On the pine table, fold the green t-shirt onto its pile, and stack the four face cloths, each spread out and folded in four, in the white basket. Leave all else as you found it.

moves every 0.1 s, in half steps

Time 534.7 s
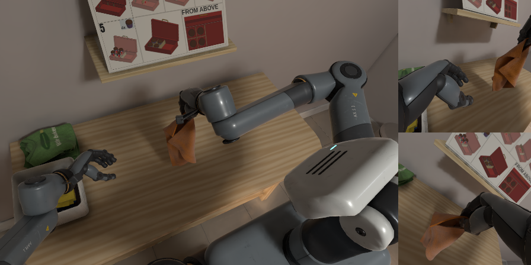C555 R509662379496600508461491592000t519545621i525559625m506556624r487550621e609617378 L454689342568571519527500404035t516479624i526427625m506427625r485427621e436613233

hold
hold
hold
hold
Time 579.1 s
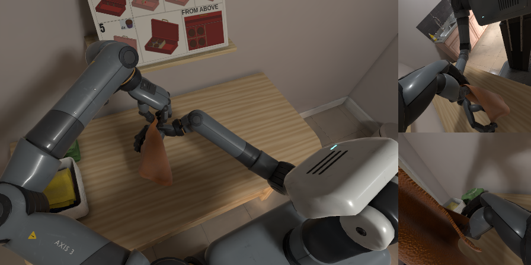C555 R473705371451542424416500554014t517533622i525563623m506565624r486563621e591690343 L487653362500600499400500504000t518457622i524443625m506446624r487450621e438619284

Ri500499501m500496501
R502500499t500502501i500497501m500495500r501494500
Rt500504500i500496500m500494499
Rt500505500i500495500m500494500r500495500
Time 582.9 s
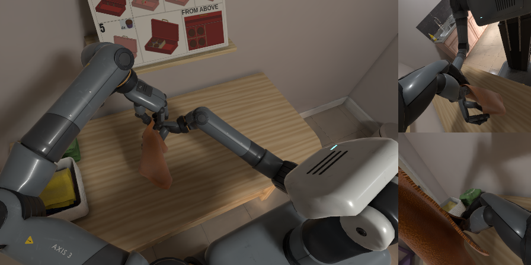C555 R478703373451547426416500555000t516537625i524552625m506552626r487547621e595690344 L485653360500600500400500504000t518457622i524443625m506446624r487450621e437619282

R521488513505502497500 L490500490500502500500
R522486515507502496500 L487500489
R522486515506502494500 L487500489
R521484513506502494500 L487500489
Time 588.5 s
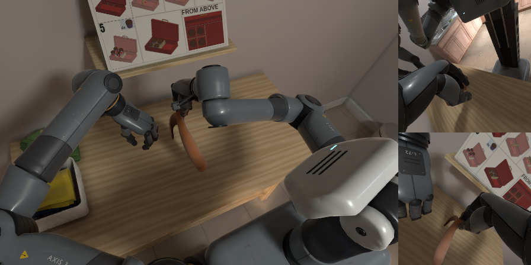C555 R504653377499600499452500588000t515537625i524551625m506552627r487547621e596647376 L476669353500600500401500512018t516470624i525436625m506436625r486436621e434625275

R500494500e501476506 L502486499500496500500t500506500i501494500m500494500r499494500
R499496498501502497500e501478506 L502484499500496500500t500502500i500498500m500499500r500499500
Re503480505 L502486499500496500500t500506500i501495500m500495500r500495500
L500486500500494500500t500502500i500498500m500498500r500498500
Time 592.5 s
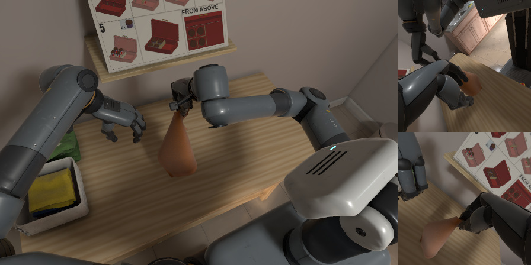C555 R504652377501600500453500588000t515537625i524551625m506552627r487547621e596641378 L467658350500600500401500483039t517481624i526425625m506425625r485425621e432618263

hold
hold
hold
hold
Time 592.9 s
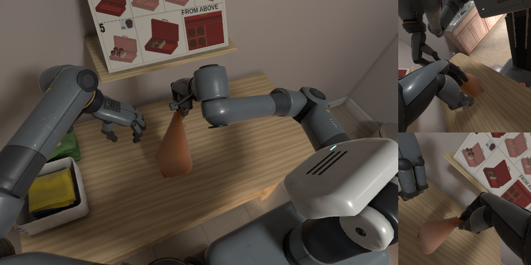C555 R504652377501600500453500588000t515537625i524551625m506552627r487547621e596641378 L467658350500600500401500483039t517481624i526425625m506425625r485425621e432618263

hold
hold
hold
hold
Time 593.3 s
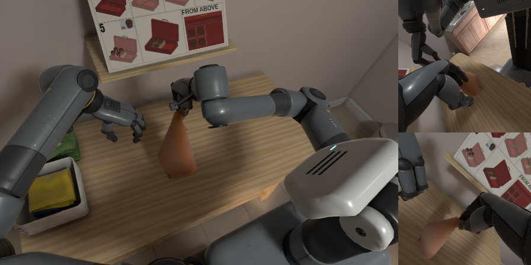C555 R504652377501600500453500588000t515537625i524551625m506552627r487547621e596641378 L467658350500600500401500483039t517481624i526425625m506425625r485425621e432618263

hold
hold
hold
hold
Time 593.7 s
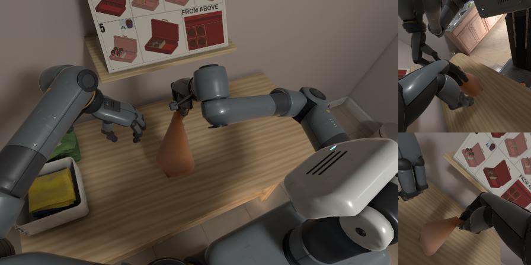C555 R504652377501600500453500588000t515537625i524551625m506552627r487547621e596641378 L467658350500600500401500483039t517481624i526425625m506425625r485425621e432618263

hold
hold
hold
hold
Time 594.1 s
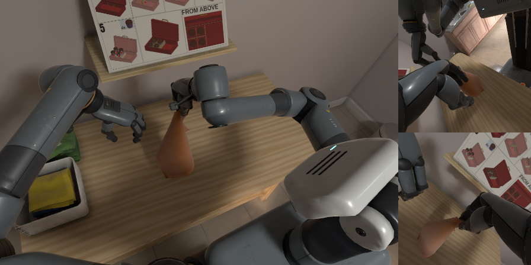C555 R504652377501600500453500588000t515537625i524551625m506552627r487547621e596641378 L467658350500600500401500483039t517481624i526425625m506425625r485425621e432618263

hold
hold
hold
hold
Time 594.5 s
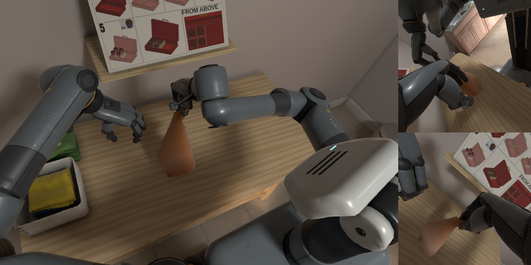C555 R504652377501600500453500588000t515537625i524551625m506552627r487547621e596641378 L467658350500600500401500483039t517481624i526425625m506425625r485425621e432618263

hold
hold
hold
hold
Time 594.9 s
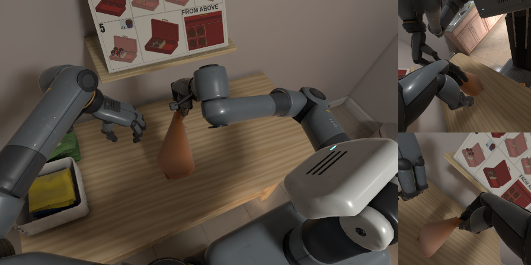C555 R504652377501600500453500588000t515537625i524551625m506552627r487547621e596641378 L467658350500600500401500483039t517481624i526425625m506425625r485425621e432618263

hold
hold
hold
hold
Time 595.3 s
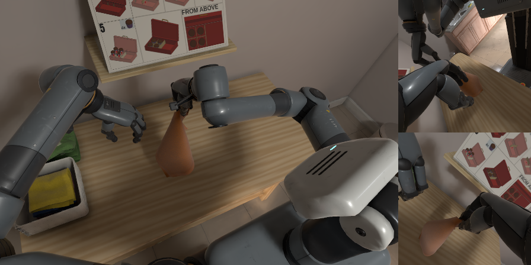C555 R504652377501600500453500588000t515537625i524551625m506552627r487547621e596641378 L467658350500600500401500483039t517481624i526425625m506425625r485425621e432618263

hold
hold
hold
hold
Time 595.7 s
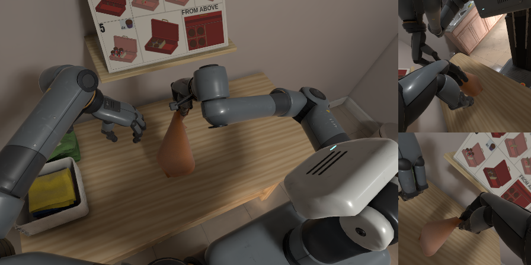C555 R504652377501600500453500588000t515537625i524551625m506552627r487547621e596641378 L467658350500600500401500483039t517481624i526425625m506425625r485425621e432618263

hold
hold
hold
hold
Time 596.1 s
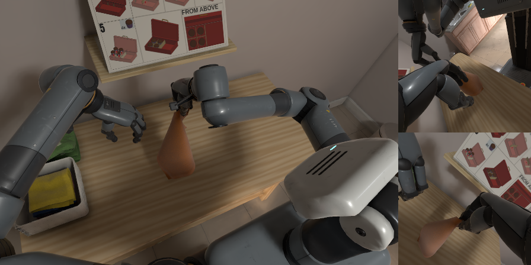C555 R504652377501600500453500588000t515537625i524551625m506552627r487547621e596641378 L467658350500600500401500483039t517481624i526425625m506425625r485425621e432618263

R500498500500496500500e508494502 L498502501497496499500
R502500499500490500500e518486504 L496504500495494498500
R504500500500486500500e523484503 L493504499495490498500
R504500500498484501500e524486502 L493506499495488498500
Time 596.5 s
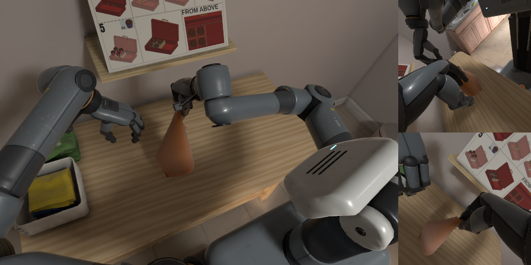C555 R505652377501600500447500585000t515537625i524552625m506552627r487547621e599639378 L466659350501600497403500477039t517481624i526425625m506425625r485425621e432618263

R503498501498482501500 L490508499492488498500
R502498499498480501500 L488508500492486498500
R503500501498480501500 L487510501491484496500
R504502500500478500500 L486510499489484497500
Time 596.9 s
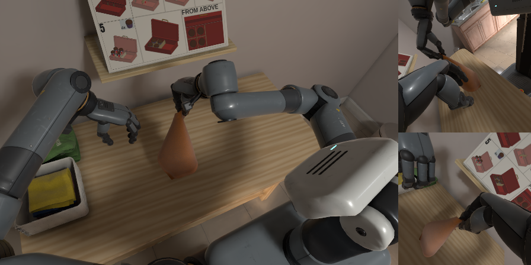C555 R505652377500600500435500576000t515538625i524552625m506552627r487547621e604638378 L464661350504599490406500467039t517481624i526425625m506425625r485425621e432618262

R504500500500476500500 L486510499489484497500
R504498500499476503500 L487510501490482494500
R506500499498474501500 L487512501490482494500
R504500500500474500500 L489514501488482495500
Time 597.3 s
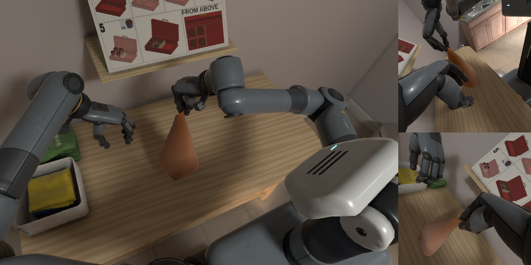C555 R506652377500600500422500562000t515538625i524552625m506552626r487547621e608640378 L461663350509598483411500455039t517481624i526425625m506425625r485425621e432619262

R504500500500474500500 L489512501488482495500
R504500500498474501500 L490512503489484493500
R504498500498472501500 L492514502491484492500
R504500500500472500500 L495514503490484494500
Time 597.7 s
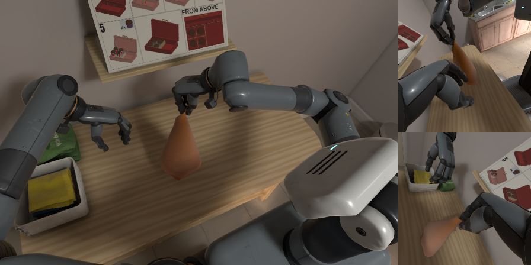C555 R507652377500600500411500545000t515538625i524552625m506552626r487547621e612641377 L459666350517596476417501444039t517481624i526425625m506425625r485425621e432621263

R504500500500474500500 L496514505490484494500
R503500498498474501500 L497516506491484492500
R503498498498472501500 L497518506490482490500
R504500500499470498500 L499518507490482490500
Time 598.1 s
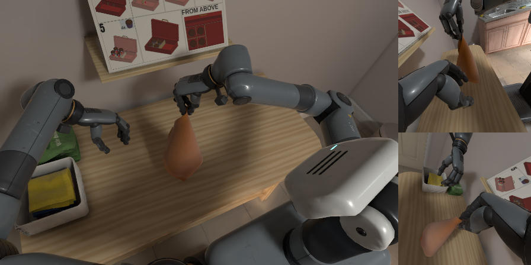C555 R508652377499600499403500526000t515538625i524552625m506552626r487547621e614641376 L459669351526592471425501434039t517481624i526425625m506425625r485425621e432622263

R504500500500470500500 L499520507490484490500
R503500498500468500500 L499522507490484490500
R503498498500468500500 L500522509490482490500
R503498498498468501500 L503522510489482488500
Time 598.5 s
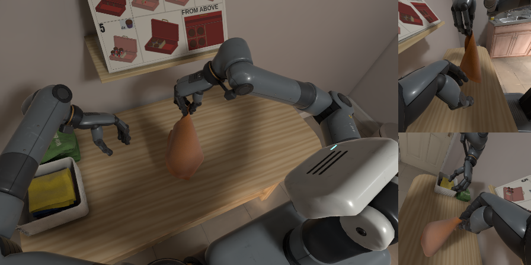C555 R509652376500600500400500502000t515538625i524552625m506552626r487547621e615642376 L460674353537587468434500425039t517481624i526425625m506425625r485425621e432625264

R505500497498466501500e498496501 L502524508490484487500
R505500497500466500500 L502524508490484487500
R505498497499468498500 L503524510490484487500e500508504
R503498498499468498500 L503524510490484487500
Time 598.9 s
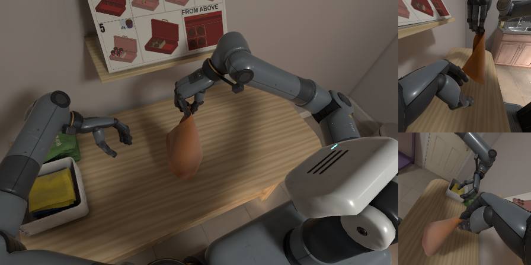C555 R510652376500600499403500478000t515538625i524552625m506552626r487547621e614641376 L461679355549580467444500417039t517481624i526425625m506425625r485425621e432628266

R504500500500468500500 L504524507493484488500
R503500498500468500500 L504522507493484488500
R503498498500468500500 L505518509493486488500
R504498500500468500500 L507520508493486488500
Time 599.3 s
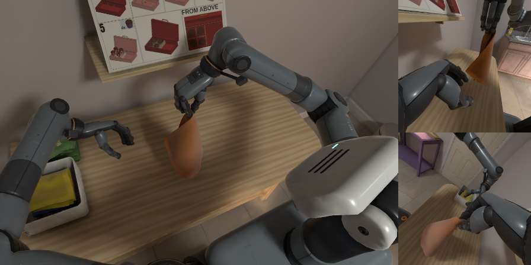C555 R511652376500600500411500455000t515538625i524552625m506552626r487547621e611641377 L462684357560573468453500411039t517481624i526425625m506425625r485425621e432631266

R504500500500470500500 L507520508496486489500
R504500500500470500500 L507518508496486489500
R504498500499468498500 L507518508496488489500
R503498501499466498500 L509518508495488487500
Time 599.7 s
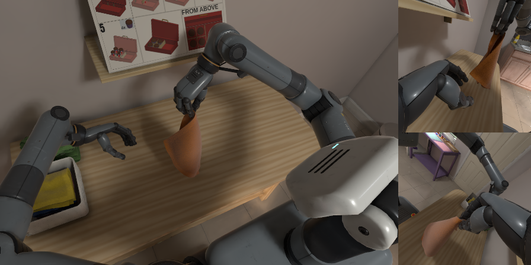C555 R511652376501600499424500435000t515538625i524552625m506552626r487547621e607641377 L464687359569567472462501407039t517481624i526425625m506425625r485425621e433634266

R503500501500466500500 L512520509495486487500
R504500500500466500500 L512520509496486489500
R504498500500466500500 L515520510496488489500
R504498500500466500500 L515518510496488489500e503530501
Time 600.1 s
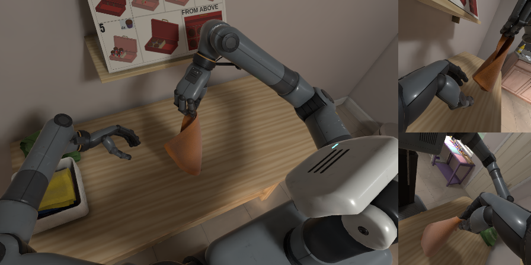C555 R512652376500600500443500418000t515538625i524552625m506552626r487547621e601641378 L467691361578559477472500404039t517481624i526425625m506425625r485425621e433638266

R504500500499466498500 L515518510498488488500e503534494
R503500501499468498500e480482505 L512518509498488488500e505528493
R503498501500470500500e489466504 L512516509498488488500e504526495
R504498500500472500500e491464505 L514516508498490488500e507528496
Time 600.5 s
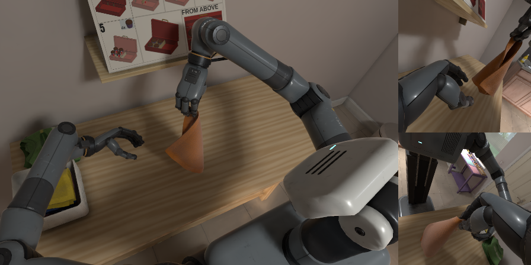C555 R513652376501600500464500407000t515538625i524551625m506552626r487547621e597637378 L470695364585551483480500402039t517481624i526425625m506425625r485425621e434644265

R504500500500474500500e490468503 L516516507499490489500e506526494
R503500501500474500500e490468503 L512514509498490492500e506524494
R503500501500476500500e492468502 L511514507498492492500e506522494
R503498501500480500500e494470501 L510510506501494493500e506520494
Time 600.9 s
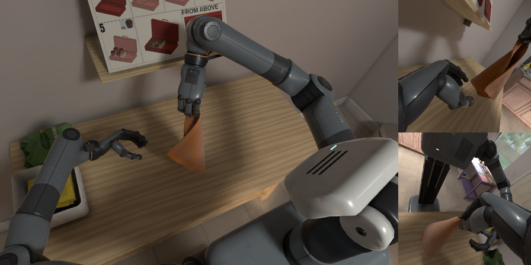C555 R513652376500600500482500402000t515538625i524551625m506552626r487547621e595630379 L473698365589545488486500401039t517481624i526425625m506425625r485425621e435650264

R502498499500484500500e494476501 L509508504499494494500e506522494
R502498499500488500500 L506506503500496496500e506520494
L504504502
R500500500500498500500
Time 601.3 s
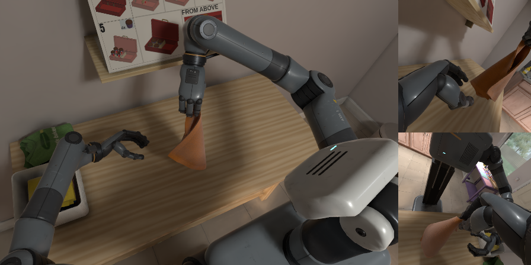C555 R514652376501600500489500401000t515538625i524551625m506552626r487547621e594627379 L474699366590543490489500401039t517481624i526425625m506425625r485425621e436653263

hold
hold
hold
hold
hold
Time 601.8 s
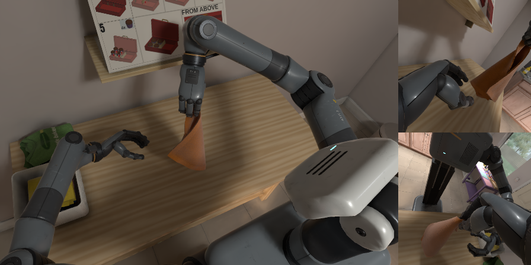C555 R513652376501600500489500401000t515538625i524551625m506552626r487547621e593627379 L474699366590543490489500401039t517481624i526425625m506425625r485425621e436653263

hold
hold
hold
L507496501497500499500
L514492501493500499500i500501500m500501500r500501500
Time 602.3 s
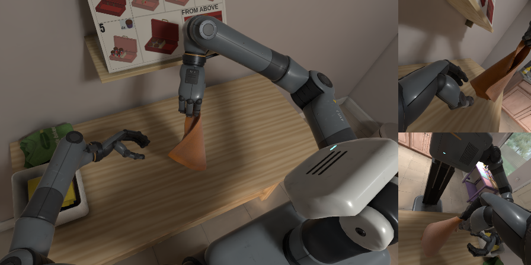C555 R513652376501600500489500401000t515538625i524551625m506552626r487547621e593628379 L475698366590542489489499401039t517481624i526425625m506425625r485425621e436653263

L522488502491502500500
L527486503491504500500t500498500
L530484504488504500500t500499500
L531484503488502500500t500499500r500501500
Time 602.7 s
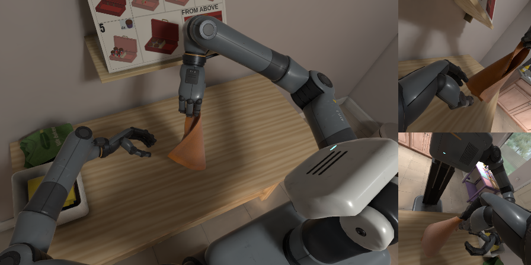C555 R514652376501600500489500401000t515538625i524551625m506552626r487547621e593627379 L481695367590541484486491401037t517480624i526426625m506426625r485426621e436651265

L531484503488502500500i500501500m500501500
L533488502488504500500
L531490501491502500500
L525494500494502501500
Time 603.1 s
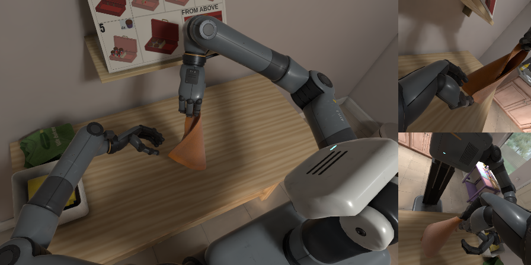C555 R514652376501600500489500401000t515538625i524551625m506552626r487547621e593627379 L487693367589540479485483403037t517480624i526427625m506427625r485427621e435648267

L522498499496500500500
L521500497496500500500
L520504495
L522506494498500501500
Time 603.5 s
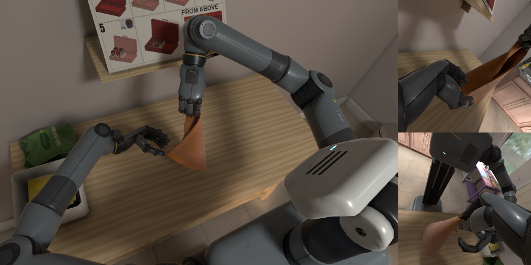C555 R513652376501600500489500401000t515538625i524551625m506552626r487547621e593627379 L492693366589540478485481403037t517480624i526427625m506427625r485427621e435647268

L522508494498500501500
L522508494498500501500
L520510495498500501500e499494503
L519510494497500499500
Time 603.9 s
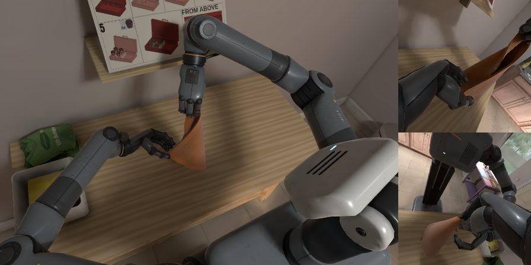C555 R513652376501600500489500401000t515538625i524551625m506552626r487547621e593627379 L497695365589540477485479403037t517480624i526427625m506427625r485427621e435647268

L518510495
L518510495498500501500
L516510496498500501500
L513508495
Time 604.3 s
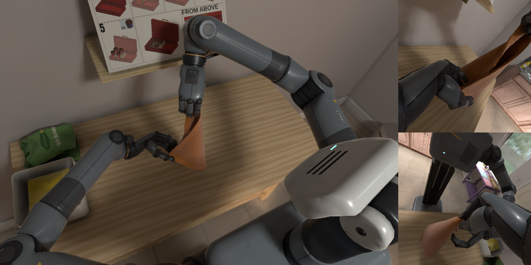C555 R513652376501600500489500401000t515538625i524551625m506552626r487547621e593627379 L500698364589539477485478404037t517480624i526427625m506427625r485427621e435647268

L511506496
L508504498
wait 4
Lt500497500i500502500m500502500r500502500
Lt500494499i500503500
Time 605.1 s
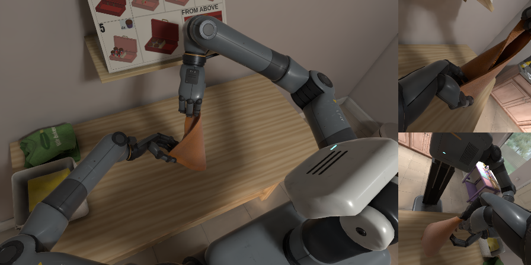C555 R513652376501600500489500401000t515538625i524551625m506552626r487547621e594627379 L501698364589539477485478404036t517480624i526427625m506427625r485427621e436648268

Lt500497500i500502500m500502500r500502500
Lt500493498i500504499m500502499
Lt500498500i500503500m500503500r500503500
Lt500497500i500502500m500501500r500504500
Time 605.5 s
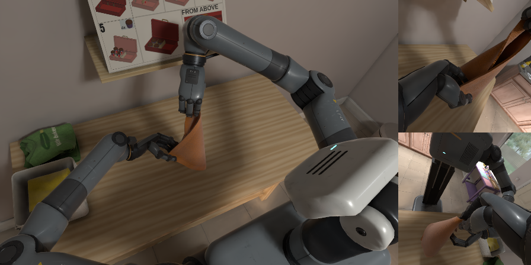C555 R513652376501600500489500401000t515538625i524551625m506552626r487547621e594627379 L501698364589539477485478404026t517473623i525431624m506430624r485429621e436648268

Lt501489498i500506499m500503499
Lt500499500i500501500m500501500
Lt501492498i500506499m500504499r500504500
Lt499503502i500500501m500501501r500503500
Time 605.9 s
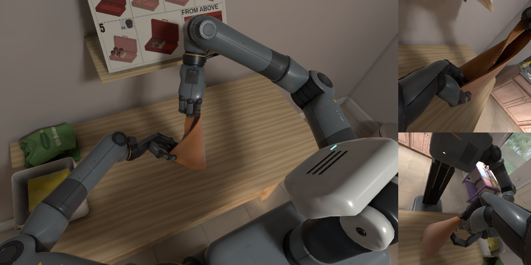C555 R513652376501600500489500401000t515538625i524551625m506552626r487547621e594627379 L501698364589539477485478404018t517469622i525435624m506432624r486433621e436648268

Lt499501501i500502500m500504500r500503500
Lt500499500i500501500m500501500
Lt502484494i499510497m500506498r500501500
Lt500498500i500501500m500500501
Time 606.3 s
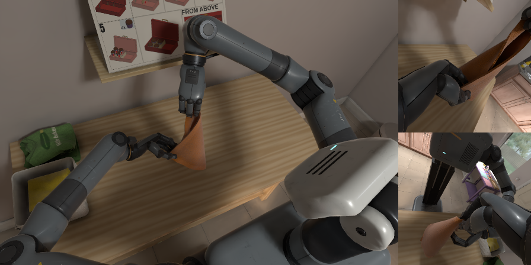C555 R513652376501600500489500401000t515538625i524551625m506552626r487547621e594627379 L501698364589539477485478404005t518461621i525441623m506437623r486436621e436648268

Lt500494499i500503500m500502500r500504500
Lt499508503i500497502m500500501r500503500
Lt500502501i500499501r500505500
Lt501489496i499507498m500505499r500504500
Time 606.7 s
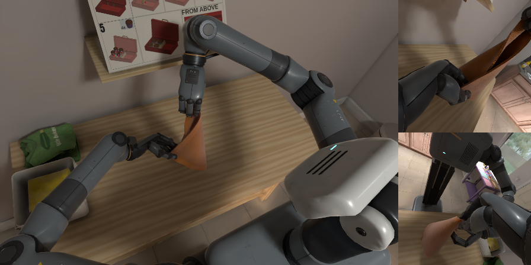C555 R513652376501600500489500401000t515538625i524551625m506552626r487547621e594627379 L501698364589539477485478404010t517465623i525439625m506437624r486440621e436648268

Lt500501501i500502500m500502500r500501500
Lt500498499i500503499r500503500
Lt501490497i499507498m500503499
Lt502480492i499512496m500506498r500503500
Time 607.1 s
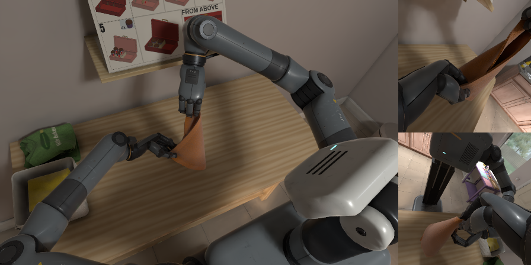C555 R513652376501600500489500401000t515538625i524551625m506552626r487547621e594627379 L501698364589539477485478404001t518459621i524443624m506441624r487443621e436648268

Lt502479491i499512495m500506497
Lt504475487i499516493m500507497r500502500
Lt504474486i499518492
Lt504474486m500507497
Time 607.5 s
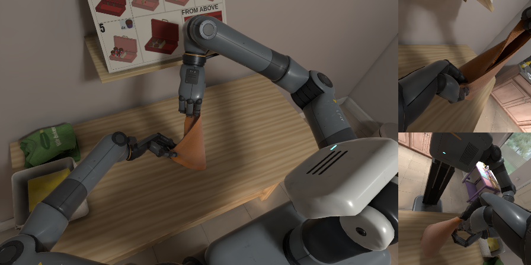C555 R513652376501600500489500401000t515538625i524551625m506552626r487547621e594627379 L501698364589539477485478404000t517456621i524443624m506443623r487446621e436648268

Lt505473486i498519492r500501500
Lm500507497r500501500
hold
Lt505473485i498520491m500508497r500501500
Li498521491r500501500
hold
Lr500501500
Lt505472485m500508497
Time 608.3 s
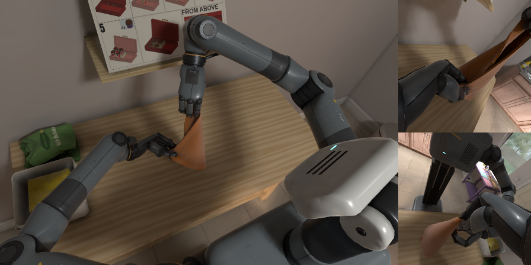C555 R513652376501600500489500401000t515538625i524551625m506552626r487547621e594627379 L501698364589539477485478404000t517456621i524443625m506444623r487448621e436648268

Lr500501500
hold
R502500499500504500500 L498500497499500503500i498522490m500509496r500501500
R502502499500510500500 L495498496500498504500
R502504499500514500500e520496503 L495498496502498503500
R503504498500516500500 L495498496503498505500
